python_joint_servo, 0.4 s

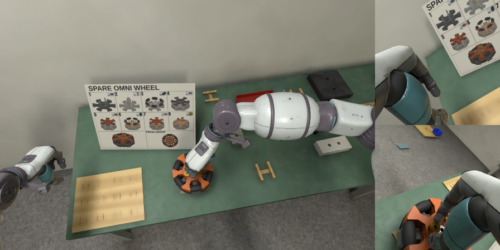R joints 126 37 -93 103 119 -59 -51, 652 31 887, 0 4 -100, -31 95 4, 9, tips 20 37 153, 24 78 155, 9 55 88. L joints 150 73 -110 97 91 -56 12, 781 469 990, 0 0 -100, -97 24 0, 14, tips 21 -34 153, 23 -82 155, 8 -54 93. Torso joints 316. Base. Camera 396 148 1687, 48 -16 -86, -36 -93 -3
right.servo_j([2.192, 0.642, -1.629, 1.795, 2.082, -1.037, -0.892])
right.gripper.move(0.009)
right.move_thumb(0.020, 0.037, 0.153)
right.move_index(0.024, 0.078, 0.155)
right.move_middle(0.009, 0.055, 0.088)
left.servo_j([2.612, 1.274, -1.923, 1.699, 1.586, -0.984, 0.201])
left.gripper.move(0.014)
left.move_thumb(0.021, -0.034, 0.153)
left.move_index(0.023, -0.082, 0.155)
left.move_middle(0.008, -0.054, 0.093)
torso.move(0.316)
base.move(0.000, 0.000, 0.000)

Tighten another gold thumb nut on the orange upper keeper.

right.servo_j([2.192, 0.642, -1.629, 1.796, 2.082, -1.037, -0.891])
right.gripper.move(0.002)
right.move_thumb(0.005, 0.043, 0.153)
right.move_index(0.040, 0.072, 0.155)
right.move_middle(0.009, 0.055, 0.087)
left.move_index(0.023, -0.082, 0.154)
